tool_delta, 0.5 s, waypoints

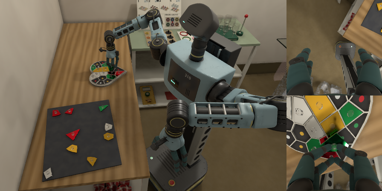R -177 928 1248, 6 100 -3, 32 1 95, 9, tips 19 -13 130, 19 12 130, -19 6 127, -19 -5 127. L 122 710 426, 0 100 0, -59 0 81, 112, tips 19 66 131, 19 -66 131, -19 -66 131, -19 66 131. Base. Camera 995, 3 70 72, 100 -4 0

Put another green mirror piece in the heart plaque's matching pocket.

R509527517499500504491t500510496i500484493m500490495r500510494 L500500500
